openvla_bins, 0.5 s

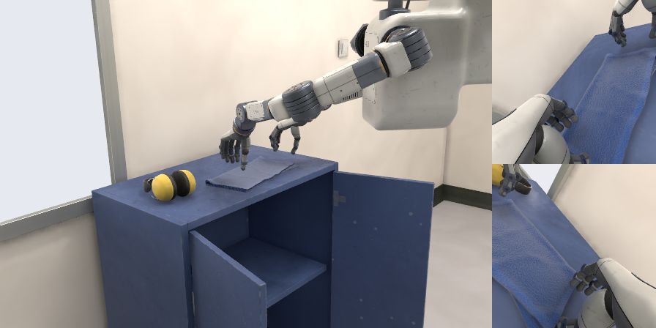R 137 -54 1834, -10 94 31, -95 -19 24, 49, tips 15 15 125, 21 78 125, 4 78 125, -13 79 121, -28 80 109. L -21 -6 1618, -2 93 38, 38 35 -85, 48, tips 14 -15 124, 21 -79 125, 4 -78 125, -13 -79 122, -27 -81 110. Camera 1435, -3 -96 -28

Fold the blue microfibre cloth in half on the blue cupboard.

137 149 124 123 148 120 102 128 132 128 128 125 128 128 124 128 128 124 128 128 125 128 128 128 128 128 128 128 129 128 128 128 128 128 128 128 128 128 128 128 128 128 128 128
